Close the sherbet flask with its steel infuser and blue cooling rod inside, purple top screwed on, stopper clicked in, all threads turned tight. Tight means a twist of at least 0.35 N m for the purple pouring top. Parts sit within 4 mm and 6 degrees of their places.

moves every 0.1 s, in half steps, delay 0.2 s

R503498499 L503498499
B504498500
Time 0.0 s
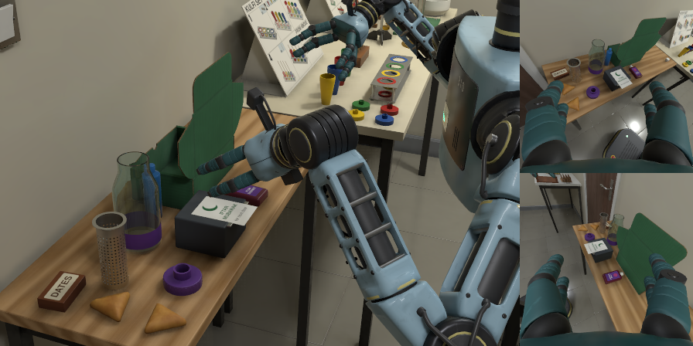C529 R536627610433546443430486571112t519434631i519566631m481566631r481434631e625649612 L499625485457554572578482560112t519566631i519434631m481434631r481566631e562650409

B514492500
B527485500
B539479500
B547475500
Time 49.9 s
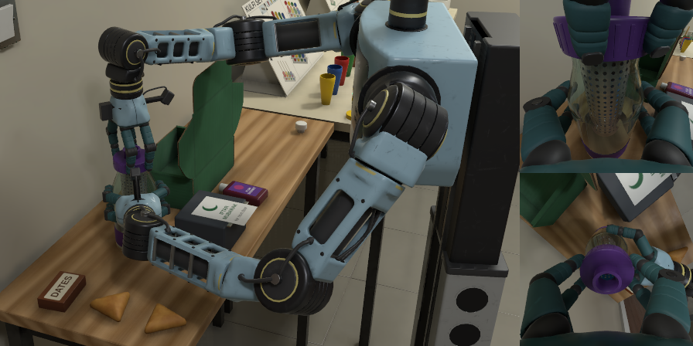C529 R443659551500600500548500413057t519465630i519537631m481537631r481465631e497617604 L443680550478521595597500522082t519548631i519450632m481450632r481549632e518658455

R504498500500542500500 Li502552489m502553488r502450489
R504498500500542500500 Li502552489m502553488r502450489
R504498500500542500500 Li502552489m502553488r502450489
R504498502500542500500 Li502552489m502553488r502450489
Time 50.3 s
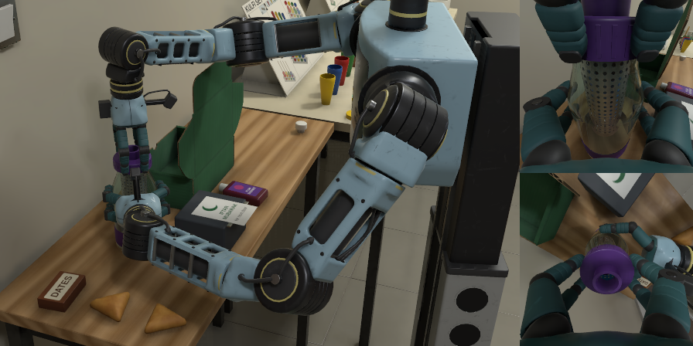C529 R443659551500600500526500403056t519464630i519537631m481537631r481465631e497618603 L443680550478521595597500522082t519548631i519450632m481450632r481549632e518658455

R504498502500542500500 Li502552489m502553488r502450489
R504498500500542500500 Li502552489m502553488r502450489
R504498500500542500500 Li502552489m502553488r502450489
R504498500500540500500t499525494i501462488m501461487r501537487 Li503552489m502553488r503450489
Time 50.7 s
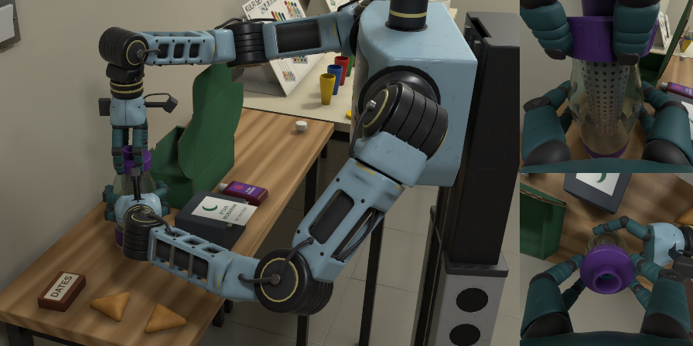C529 R443659551500600500505500400057t519464630i519537631m481537631r481465631e497619603 L443680550478521595597500522082t519548631i519450632m481450632r481549632e518658455

R503498499500500500500 L503498499500500500500i503552489m502553488r503450489
Li503552489m503553488r503450489
R502498501 Li503552489m503553488r503450489
Li503552489m503553488r503450489
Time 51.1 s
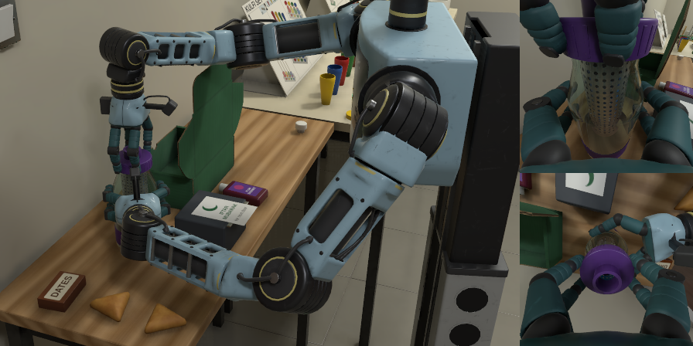C529 R443659551500600500490500400057t518464630i519537631m481537631r481465631e497619603 L443680551480521596598500521082t519548631i519450632m481450632r481549632e518658455

Li503552489m503553488r503450489
Rt500524495i501463489m501462488r501536488 Lt499467496i502550490m502551489r503452490
Rt500512499i500481497m500481497r500518497 Lt499484500i501525500m501526500r501476500
Rt500499500i500501500m500501500r500499500 Lt500501500i500499500m500499500r500501500
Rt500498500i500502500m500502500r500498500 Lt500502500i500498500m500498500r500502500
Rt500496500i500504500m500504500r500496500 Lt500504500i500496500m500496500r500504500
Rt500490500i500509500m500510500r500489500 Lt500513500i500489500m500489500r500511500
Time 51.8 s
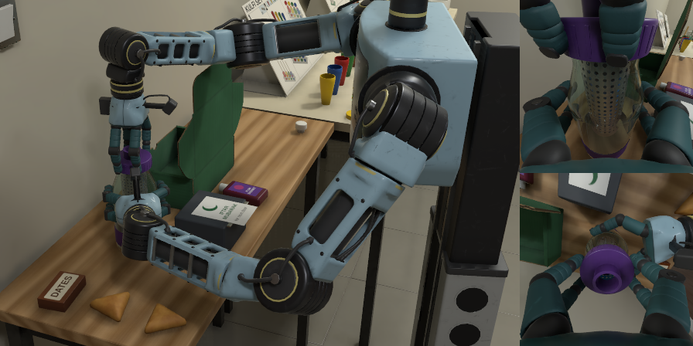C529 R443659551500600500493500400060t519463630i519539631m481539631r481463631e497619603 L443680550479521595598500522085t519550631i519448632m481448632r481550632e518658455

Rt499489500i500510500m500510500r500488500 Lt500514499i500487499m500487499r500513499
Rt500493501i500506500m500506500r500492500 Lt500509500i500493500m500493500r500508500
Ri500502500r500497500 Lt500502500m500499499
Ri500499500m500499500 Li500501500m500502500
